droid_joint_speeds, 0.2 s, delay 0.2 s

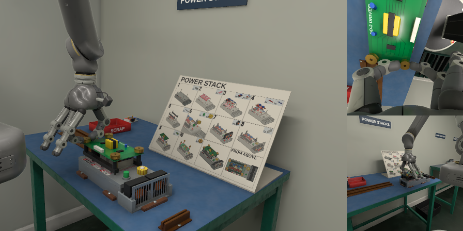R joints 22 18 35 134 -29 38 -157, 429 64 101, -1 0 -100, -100 9 1, 20, tips 0 -23 157, 30 115 165, 0 20 159, -30 114 165. Torso joints 747. Base. Camera -129 -564 391, 84 49 -24, 52 -85 6

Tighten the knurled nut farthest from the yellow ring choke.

[-0.35, -0.06, -0.39, 0.01, 0.26, -0.06, 1.68, 0.97, 0.000, 0.007, -0.005, 0.000, -0.010, 0.007, 0.000, -0.014, -0.011, 0.000, -0.025, 0.017, 0.000, 0.000, 0.000, 0.00]
